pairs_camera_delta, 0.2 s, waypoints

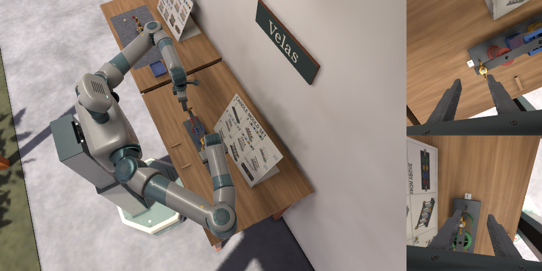R 55 141 1394, 5 44 90, -90 40 -14, 55. L -105 -175 1559, 6 45 89, 15 88 -46, 54. Base. Camera 2335, -6 -45 -89

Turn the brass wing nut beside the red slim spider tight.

R: position x=-14 y=+9 z=-3 rotation rx=-0.1 ry=-1.4 rz=-2.7 grip=-1 | L: position x=-1 y=-18 z=+9 rotation rx=+0.5 ry=+1.6 rz=+3.6 grip=-1 | base forward=+0 left=+0 turn_left=+0.0
